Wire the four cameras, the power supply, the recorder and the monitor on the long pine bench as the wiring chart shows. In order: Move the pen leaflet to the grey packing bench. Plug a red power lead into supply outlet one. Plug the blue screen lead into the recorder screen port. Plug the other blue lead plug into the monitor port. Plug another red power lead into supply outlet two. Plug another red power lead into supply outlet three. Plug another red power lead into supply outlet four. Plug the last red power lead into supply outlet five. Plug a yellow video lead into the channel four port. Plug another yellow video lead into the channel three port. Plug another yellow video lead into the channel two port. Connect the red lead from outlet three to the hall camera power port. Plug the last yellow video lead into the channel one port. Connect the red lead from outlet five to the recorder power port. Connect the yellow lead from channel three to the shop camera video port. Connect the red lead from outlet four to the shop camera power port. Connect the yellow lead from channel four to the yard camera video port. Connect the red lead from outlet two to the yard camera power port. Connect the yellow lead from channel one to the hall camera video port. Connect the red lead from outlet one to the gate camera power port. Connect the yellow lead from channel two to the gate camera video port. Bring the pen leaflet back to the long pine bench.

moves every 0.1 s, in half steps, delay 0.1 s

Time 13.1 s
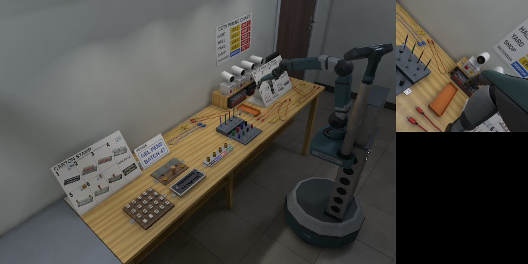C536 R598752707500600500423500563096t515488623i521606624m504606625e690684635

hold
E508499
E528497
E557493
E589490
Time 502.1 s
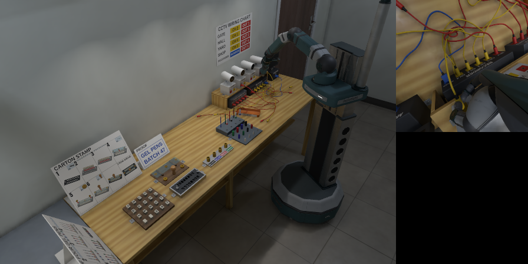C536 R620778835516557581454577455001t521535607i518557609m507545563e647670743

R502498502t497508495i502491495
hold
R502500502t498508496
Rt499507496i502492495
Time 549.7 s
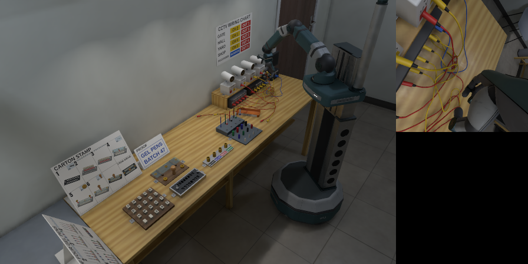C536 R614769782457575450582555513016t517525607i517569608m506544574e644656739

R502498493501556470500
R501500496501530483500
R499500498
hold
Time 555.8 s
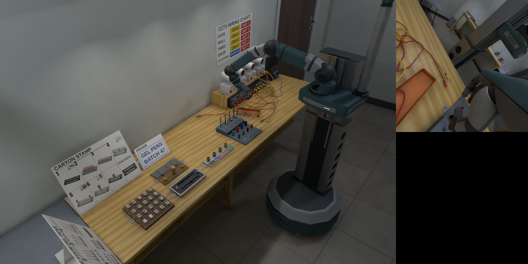C536 R560770707494599489592501461016t517525607i517569608m506544574e597666681

R502500500
hold
hold
hold
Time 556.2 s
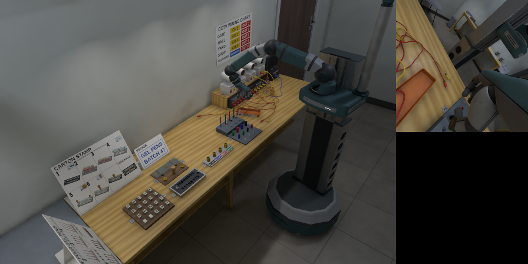C536 R561770707494599489592501461016t517525607i517569608m506544574e597666681

R515510494 B500500500
R532522487500502500500
R558538479500504500500
R579552472500506500500
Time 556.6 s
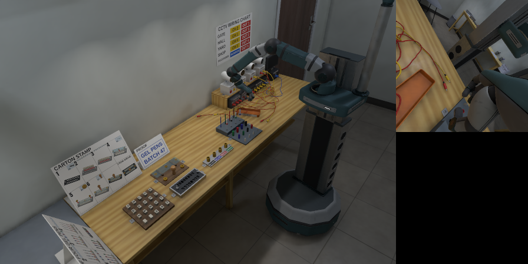C536 R566773705494599489592501460016t517525607i517569608m506544574e598665681

R590562468500506500500
R591562466500506500500
R582556467500506500500
R572548471500506500500
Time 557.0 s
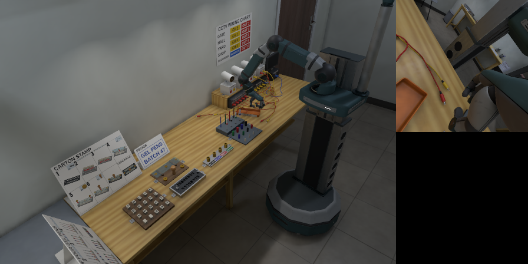C536 R585787699493599489590502455016t517525607i517569608m506544574e602661684

R550534480500506498500
R530520489
R513510494
R503502496500500500500
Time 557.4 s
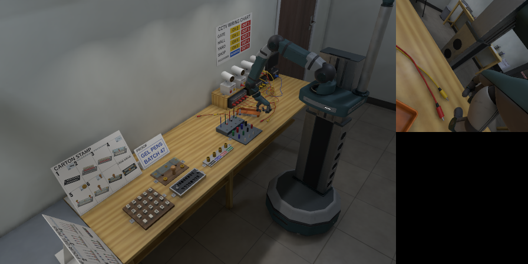C536 R595793695493599489588501452016t517525607i517569608m506544574e603661686

hold
hold
R494514497500498500500
R487532496500496500500
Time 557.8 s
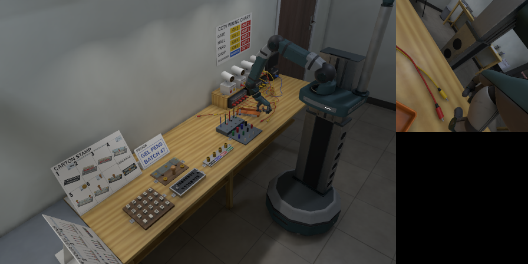C536 R595793695493599489588501453016t517525607i517569608m506544574e603661686

R481558493500494500500
R479574491500494500500
R487568494
R494548499
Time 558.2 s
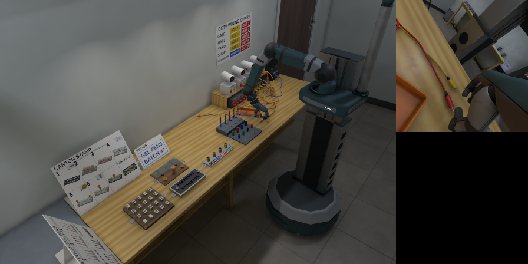C536 R591807693494599489590500456016t517525607i517569608m506544574e599672686

R498528500
R502516502
R515508510500504502500
R525502520500508500500
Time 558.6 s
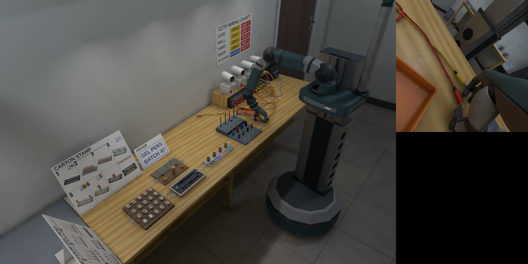C536 R592813694493599489589501455016t517525607i517569608m506544574e598679687

R518500515500508500500
R507502505
R500502498
hold
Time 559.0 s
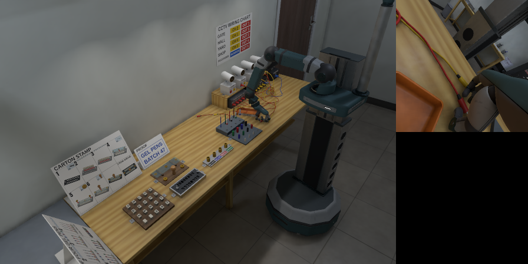C536 R594813696493599489588501452016t517525607i517568607m506544574e600679689

hold
hold
Rt501505500i501495500
hold
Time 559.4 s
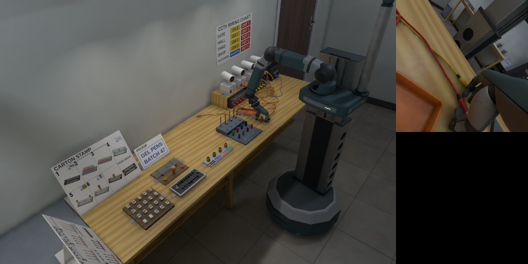C536 R594813696493599489588501452016t517525607i517568607m506544574e599679689

hold
Ri500495501
Rt500501500
Rt500502500i500495501
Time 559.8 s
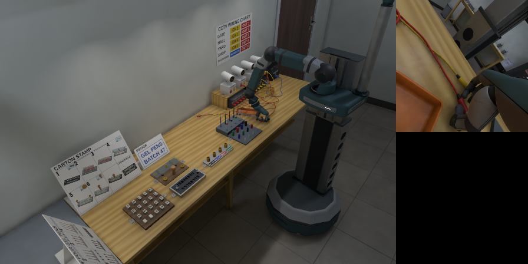C536 R594813696493599489588501452007t518530607i518562608m506544574e599679689

Rt500503500i501495500
Rt500504500i501495500
Rt500501500i500499500
Rt500501499i500498499m500500499
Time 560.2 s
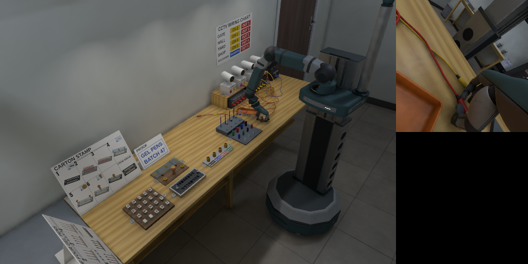C536 R594813696493599489588501452003t518533607i519558608m507544574e599679689

Rt500503497i500496497m500500497
Rt501505497i501495497
Rm500500497
Rt501505498i501494498m500500497
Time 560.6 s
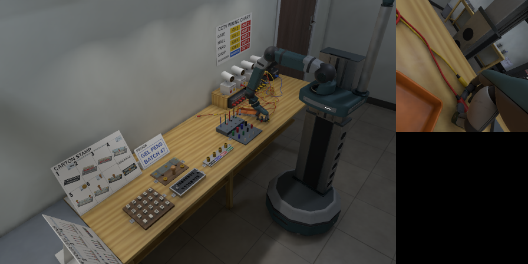C536 R594813696493599489588501452001t518534606i519557607m507544572e599679689

Rm500500497
Rm500500497
Rm500500497
Rt500506497i501493497m500500497
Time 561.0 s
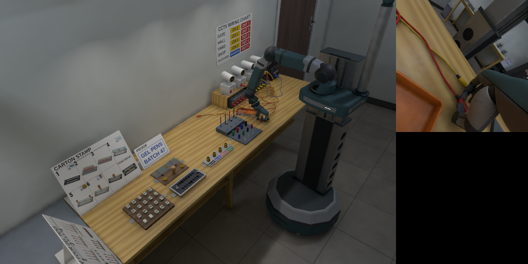C536 R594813696493599489588501452001t518534606i519556608m507544568e599679689

Rt501511494i502489493m500500497
R500498500t502514492i503486491
R502482500500498502500t502514492m500501498
R506462503497494506500t502515492i503485491m500501498
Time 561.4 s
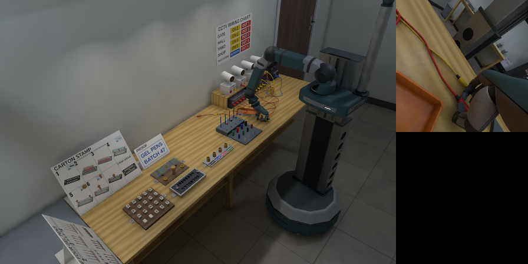C536 R594812696493599489588501452000t518535606i519556607m507544565e599679689

R515444510489484516500
R525434520483470528500
R532440526480460535500
R536454530479454539500
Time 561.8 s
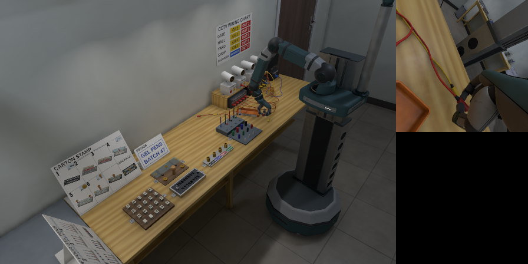C536 R597800699480596478594512467000t517535606i519555608m507545563e605666691

R536464530481450540500
R538470530483448540500
R537476532487444540500
R535482532492442539500
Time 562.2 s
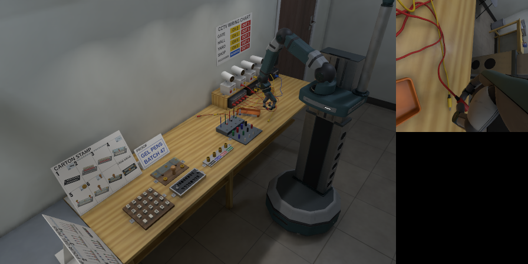C536 R605792705465582455592538500000t517535606i519555608m507545563e617655697

R531484533494440538500
R529484535496438536500
R526482539498438534500
R524484538501436531500
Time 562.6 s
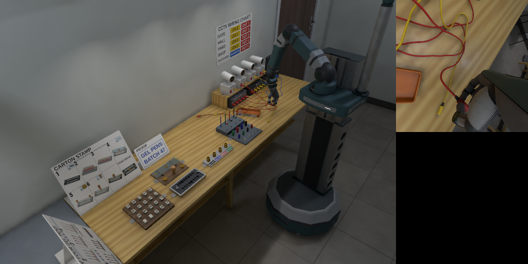C536 R613788712469570436570563535000t517535606i519555608m507545563e628651702

R522484540503434529500
R520484542504434525500
R516486541504434523500
R513486543507432521500
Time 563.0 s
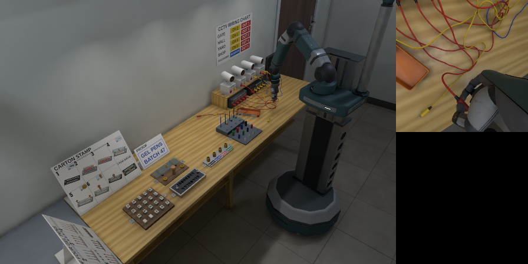C536 R618784721489567426531573561000t517535606i519555608m507545563e635649704

R513486545507430519500
R511486542507430517500
R509488544510430516500
R507488544510430514500
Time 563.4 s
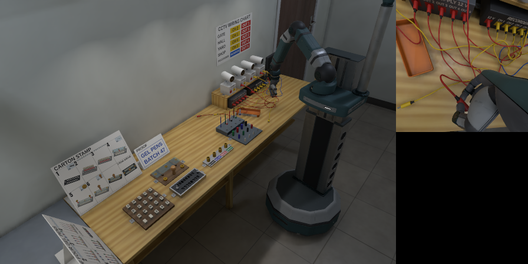C536 R622781732521572434479569569000t517535606i519555608m507545563e638648705

R507486546511430510500
R505486545511430510500
R502486547511430508500
R501488547511430506500t504515493
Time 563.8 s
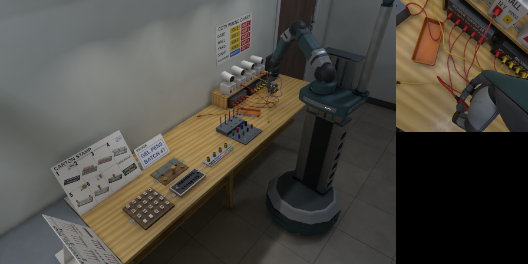C536 R624778743545579458441562553000t517535606i519555608m507545563e639648705

R501488547513430504500
R499490546514430502500
R496490548514430500500
R494490548514430498500
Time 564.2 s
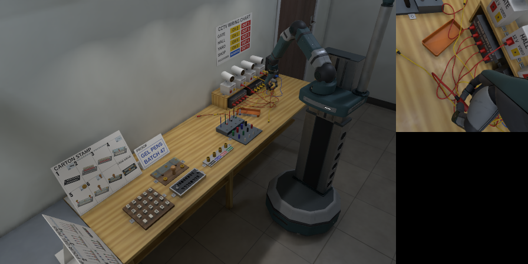C536 R624776754556582489422557525000t518535606i519555608m507545563e639647705

R492492549514432498500
R487494553515432496500
R483498554515434494500
R477500557515436494500
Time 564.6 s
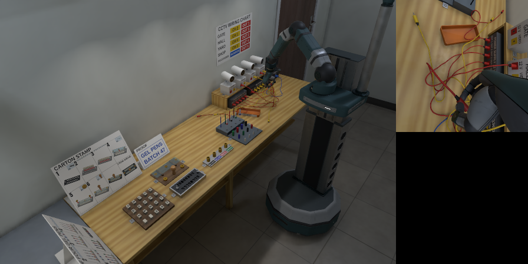C536 R622775766553580527419558489000t518535606i519555608m507545563e638648705

R466504559515438492500
R456508562515442492500
R445512566513448492500
R438514569511454494500
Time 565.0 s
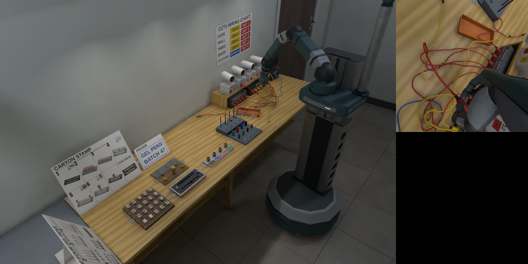C536 R613776781538573556433564462000t518535606i519555608m507545563e635654707

R438516567509464495500
R444514560509474497500
R457510542506484499500
R472508524502492498500
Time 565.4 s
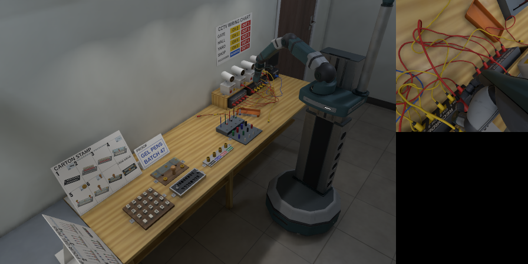C536 R599779795525569568446569451000t518535606i519555608m507545563e630668711

R486504512
R495500503502500500500
hold
hold
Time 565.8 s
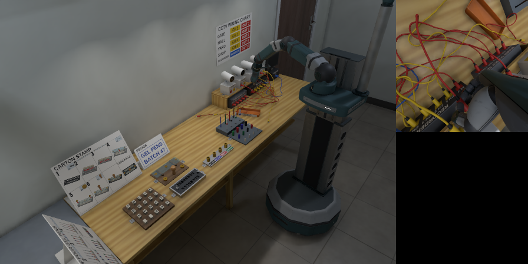C536 R597779797524568569448569450000t518535606i519555608m507545563e629673712

R495504507
R487506516
R485506516500498500500
R490504511
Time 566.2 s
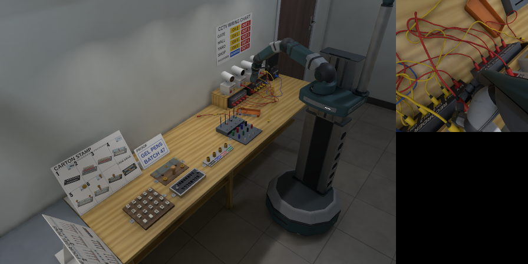C536 R595780799524568569447569450000t518535606i519555608m507545563e628676712

R495502505
hold
hold
hold
R495500503
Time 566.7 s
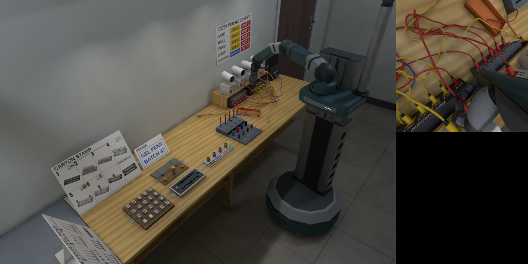C536 R594781800523568569448569450000t518535606i519555608m507545563e628679712

R491502507
R489502508
R491500507
R495500503
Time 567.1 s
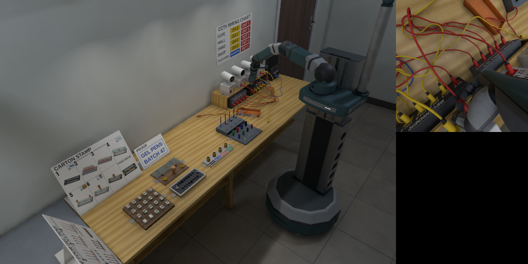C536 R592781802523568569448569450000t519535606i519555608m507545563e627682713

hold
hold
R498494502t501512494i502488492
R498490502t501510496i502490494
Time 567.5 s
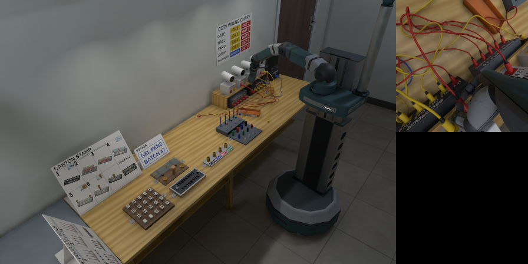C536 R592781802523568569448569450000t519535606i519555608m507545563e627683713

R498490500t501508496i501491494
R498490500t501508497i500491495
Rt501507497
R500494502i501492496
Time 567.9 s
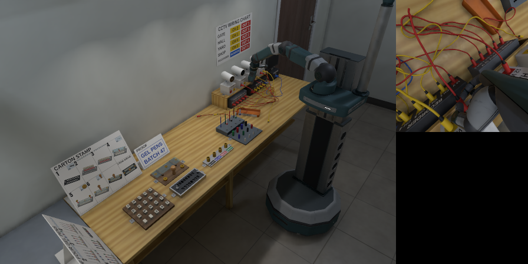C536 R592780801523568569448569450001t519534606i519556608m507545563e627681712

Rt501506497
Ri501493496
hold
Rt502507497i502491495
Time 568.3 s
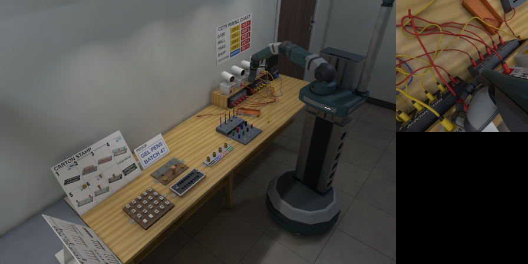C536 R592779802523568569448569450001t519534606i518556609m507545563e627681712

R495496505500498500500t502512494i502487491m500500501
R490496509t502516491i503484488
R490496511i503483488
R490494513t501516491m500500499
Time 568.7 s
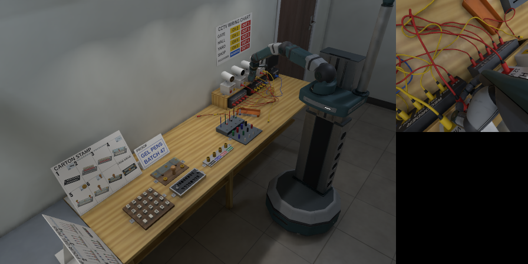C536 R591779802523568569449569449001t520535606i519556608m507545564e627682712

R490492511t501516492
hold
R492490511
hold
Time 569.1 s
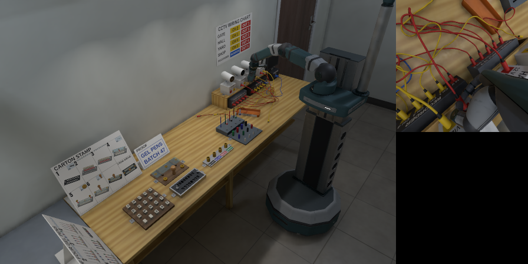C536 R591779803523569569449569449000t521536606i519556608m507545563e627684713

R490490511
R490490511t499516491i504483489
hold
hold
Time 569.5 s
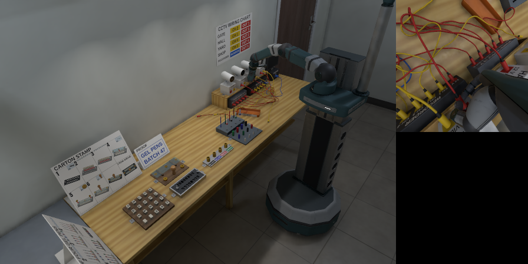C536 R590779803523569569449569449000t522536606i518556609m507545563e627685713

R490490513
R490488515
hold
R490490515
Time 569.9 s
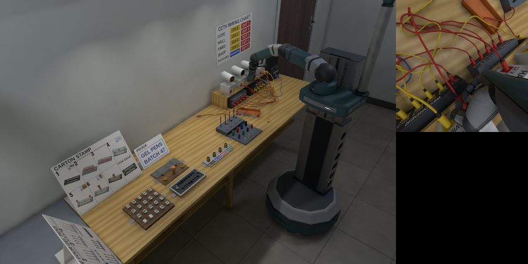C536 R590779803523569569449569448000t522536606i518557609m507545563e627685713

R490492515
hold
R488492514
R488490514
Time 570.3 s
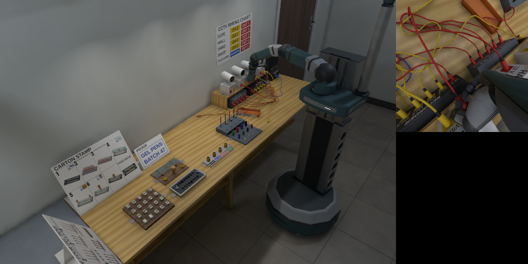C536 R590779803523569569449569449000t522536606i518557609m507545563e626686713

hold
R492492511
hold
hold
R497494506
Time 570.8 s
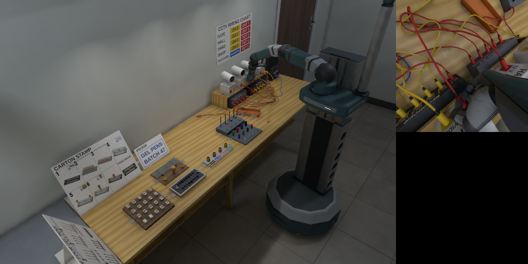C536 R589779804523569569449569449000t522536606i518557609m507545563e626687713

R502496500
R504498499
R504498499
R504498499
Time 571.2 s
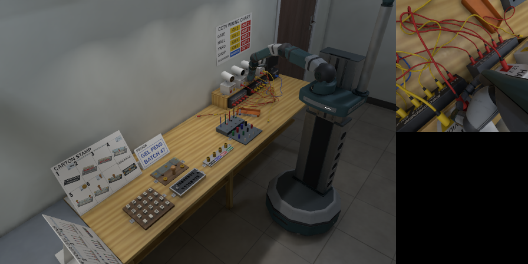C536 R590779803522568570449569449000t521536606i518557609m507545563e627684712

hold
hold
Rt500512493i503486491
Rt500504498i501495498
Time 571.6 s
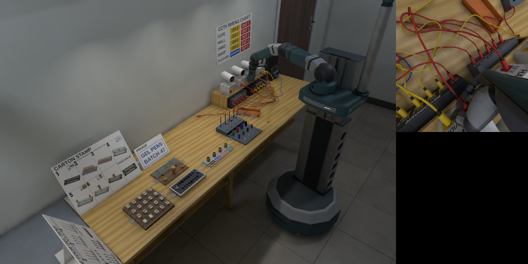C536 R590779803523568570449569449000t520536606i518557609m507545563e627684713

Rt500499500i500501500
Rt500496501i499503500
Rt500495501i499505499
Rt499492499i499511498m500499505
